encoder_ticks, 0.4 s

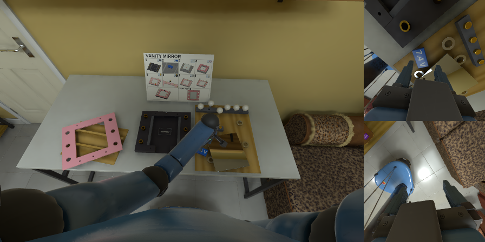R joints 99 -8 117 0 -109 -76, 32 -511 117, 0 0 -100, -40 -92 0, 94. L joints -38 25 68 0 -93 81, 475 -96 77, 0 0 -100, 68 -73 0, 56. Torso joints 772. Base. Camera 100 3 884, 54 3 -84, 5 -100 0
3177,1959,3378,2046,806,1186,94,1613,2328,2825,2049,991,2971,56,772,0,0,2048

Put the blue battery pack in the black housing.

3177,1959,3378,2046,806,1186,94,1614,2310,2856,2049,977,3164,56,772,0,0,2048
